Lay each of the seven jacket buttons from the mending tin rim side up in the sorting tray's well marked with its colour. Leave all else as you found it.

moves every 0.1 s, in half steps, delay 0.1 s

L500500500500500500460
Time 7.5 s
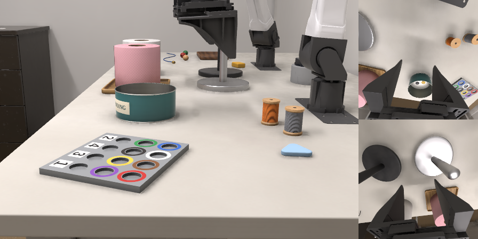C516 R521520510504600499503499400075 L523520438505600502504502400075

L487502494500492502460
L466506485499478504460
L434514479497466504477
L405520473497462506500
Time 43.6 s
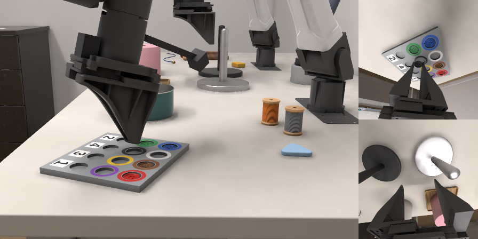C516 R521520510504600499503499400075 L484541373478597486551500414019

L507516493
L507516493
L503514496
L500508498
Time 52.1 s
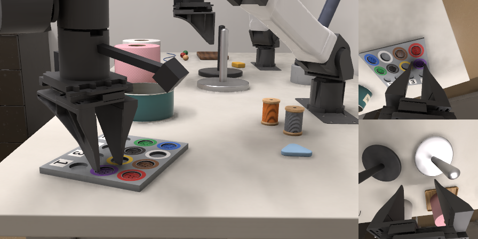C516 R521520510504600499503499400075 L479543359495600506428501431028

L507430586
L508436608499504504500
L507452618499504506500
L506476622501504506500
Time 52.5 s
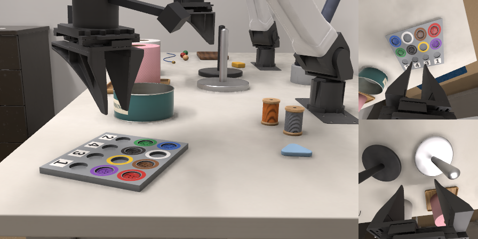C516 R521520510504600499503499400075 L479528377493600505425498434028

L505494628501504506500
L505502628501504504500
L505502632501504504500
L507504630502504502500
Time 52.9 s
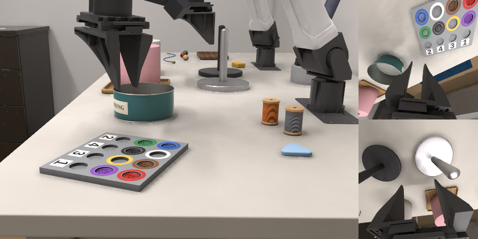C516 R521520510504600499503499400075 L480528401492600506423498436028

L510508624502506502500
L510512604502506502500
L510514580
L506512549
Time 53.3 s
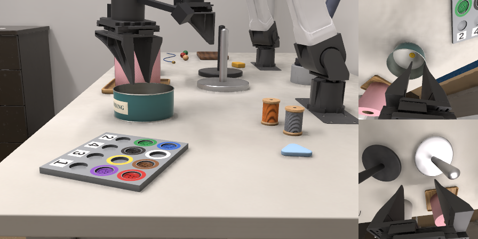C516 R521520510504600499503499400075 L483530420493600507421499439028

L505508527500500502500
hold
hold
hold
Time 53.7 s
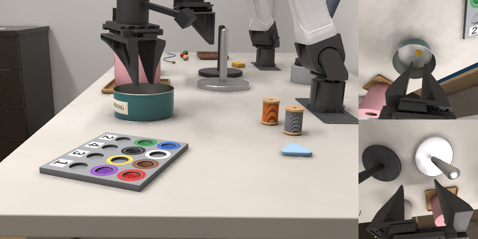C516 R521520510504600499503499400075 L484532424493600507421499439028

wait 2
L499522496500500500500
L499546492
L499560494500500498500
L499562496
L498552498
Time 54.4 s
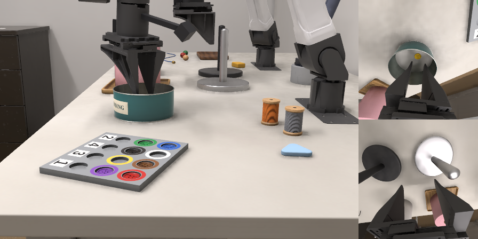C516 R521520510504600499503499400075 L483539424493600507421499439028

L500540498
L500528500
L500516500
L500510500
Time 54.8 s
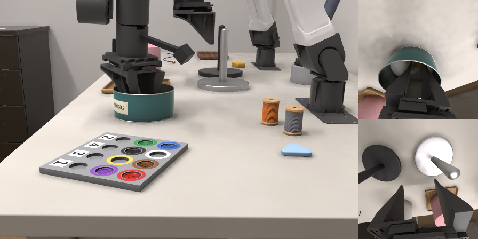C516 R521520510504600499503499400075 L483546423493600507421499439028

L500508500502500500497
hold
L498508500500502500497
hold
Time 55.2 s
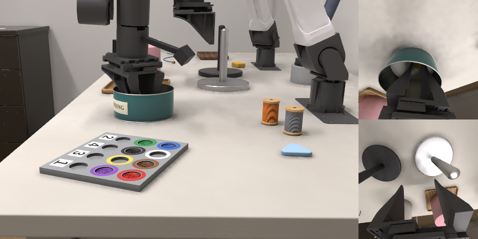C516 R521520510503600499503499400075 L484546424494600507421499439023

L498508500500502500497
hold
L496508499502500500497
hold
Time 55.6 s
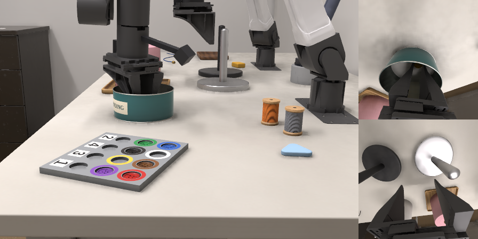C516 R521520510503600499503499400075 L484546424494600507421499439019

hold
hold
L501486504
L503462508
L503432506
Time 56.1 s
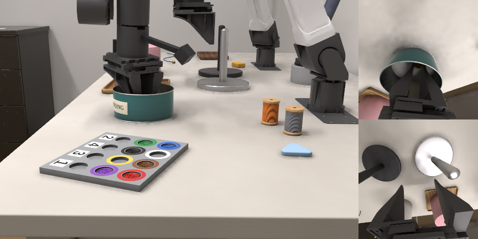C516 R521520510504600499503499400075 L484545424495600507421500439019

L501414494
L497430449504500501500
L493456398506500503500
L493484366505500505500
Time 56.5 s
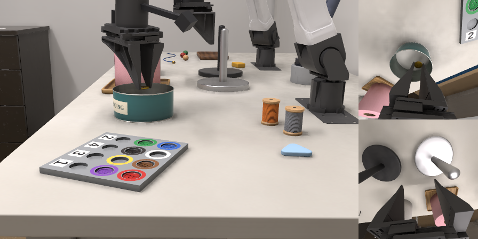C516 R521520510504600499503499400075 L483531415493599510421500438019

L496502360505500505500
L494508360506498503500
L490508362508498503500
L490516363508498503500
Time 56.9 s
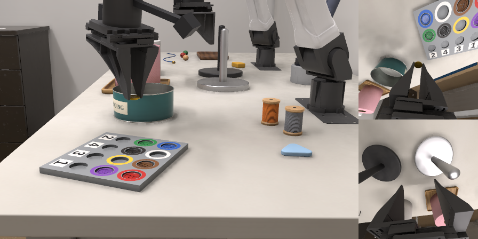C516 R521520510504600499503499400075 L482531392489598514422500437019

L493526370507500505500
L497538399507500505500
L501542434507500507500
L501536464
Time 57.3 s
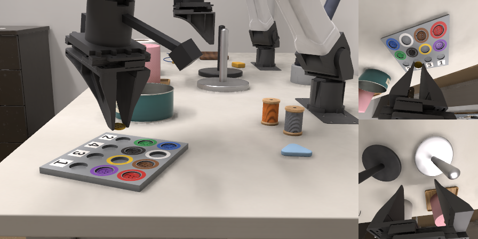C516 R521520510504600499503499400075 L480538370483597519423499436019

L498524482
L497514492
hold
hold
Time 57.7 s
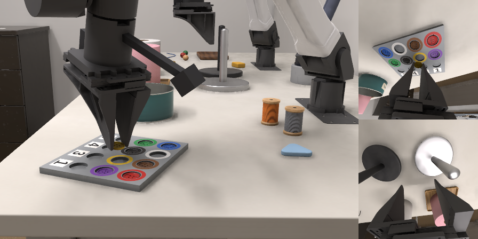C516 R521520510504600499503499400075 L480541368482596520423499436019

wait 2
L503508494
L508514489502500500500
L510518489
L507516491
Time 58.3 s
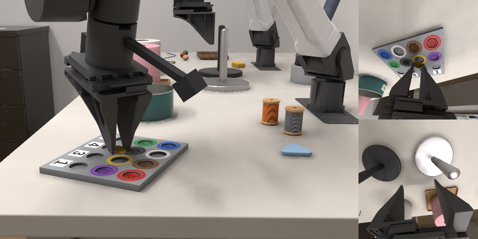C516 R521520510504600499503499400075 L481542367482596520423500436019

L505514495
hold
L500508500
L498504500502502500509
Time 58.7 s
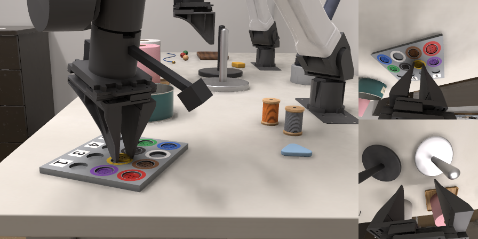C516 R521520510504600499503499400075 L482544366483596520423500436019

L498504500
hold
L498504500500500500500
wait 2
L502480500
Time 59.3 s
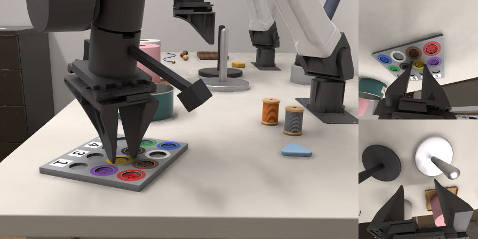C516 R521520510504600499503499400075 L482544366483596521423500436028

L506454503500502500540
L509434507500502500540
L513426508500500500540
L520426515500500500522
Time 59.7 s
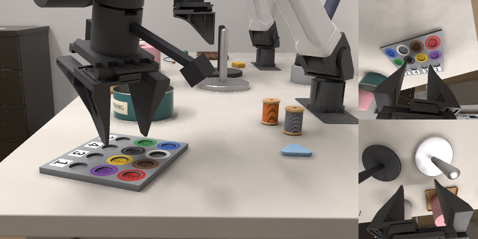C516 R521520510504600499503499400075 L483536367483596521423501436064

L525432522
L523446521
L518466516
L513482510
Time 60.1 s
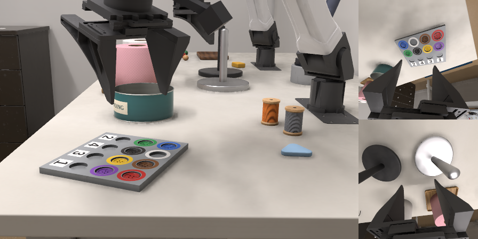C516 R521520510504600499503499400075 L487524370483596521423501436075

hold
L502496502
hold
hold
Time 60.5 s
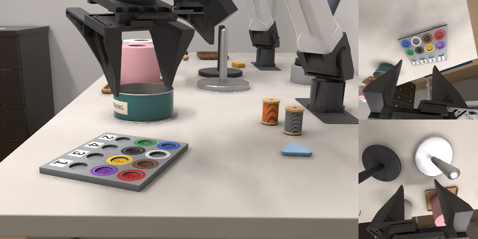C516 R521520510504600499503499400075 L488523371483596521423501436075

hold
hold
hold
hold
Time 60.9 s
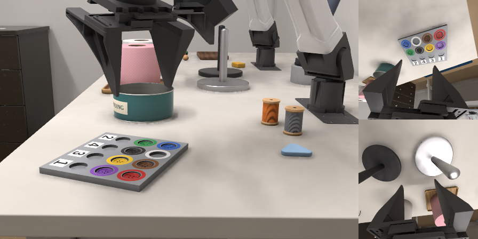C516 R521520510504600499503499400075 L488523371483596521423501436075

hold
hold
hold
hold
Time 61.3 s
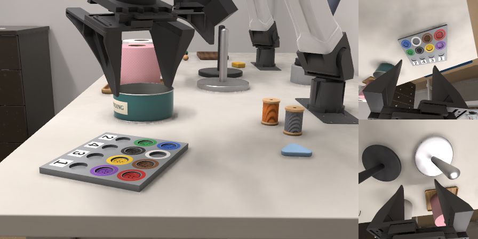C516 R521520510504600499503499400075 L488523371483596521423501436075

done
